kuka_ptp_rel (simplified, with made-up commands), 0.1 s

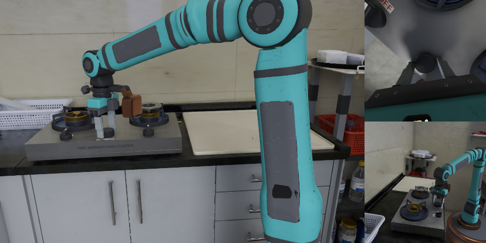R joints -50 3 104 0 73 166, 461 469 87, 0 0 -100, 90 -44 0, 58. Camera -461 302 402, 95 -9 -30, -10 -99 -2

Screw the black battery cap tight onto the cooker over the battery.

PTP_REL {A1 0.10, A2 0.08, A3 -0.14, A4 0.11, A5 0.18, A6 -1.59}
GRIP(63.8)
